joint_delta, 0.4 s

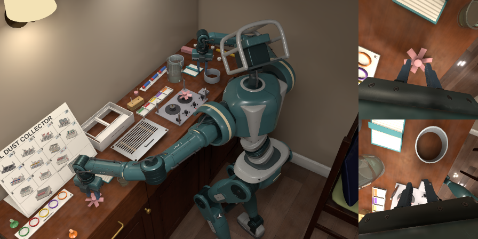R joints 83 40 -75 92 -95 101 -80, 500 -199 119, 0 1 -100, -76 -65 0, 29. L joints 72 95 -85 68 96 -79 -90, 300 690 37, 0 -1 -100, -89 -45 0, 35. Torso joints 376. Base. Camera -644 1026 1359, 53 -48 -70, -69 -72 -4

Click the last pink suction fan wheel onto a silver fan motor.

R500590513474503504380500 L500500500500500500500500 B500500500
